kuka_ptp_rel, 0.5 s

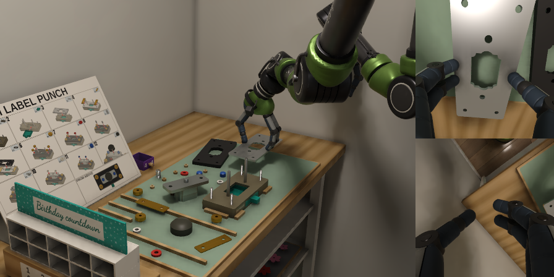R joints 32 -10 129 -44 -111 -111, 292 -440 204, 0 0 -100, 51 86 -1, 23, tips 0 -21 146, 12 19 147, -12 20 147. L joints -55 30 55 -35 -64 -115, 474 -239 74, -1 0 -100, 100 0 -1, 64, tips 0 40 145, 12 -42 147, -12 -42 147. Torso joints 747. Base. Camera -110 1019 630, 48 -80 -37, -85 -52 2

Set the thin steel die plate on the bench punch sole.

R: PTP_REL {A1 -0.05, A2 -0.03, A3 0.05, A4 -0.03, A5 -0.03, A6 0.03}
R: GRIP(23.3)
L: PTP_REL {A1 3.90, A2 -14.84, A3 29.71, A4 3.94, A5 -10.49, A6 -11.74}
L: GRIP(49.7)
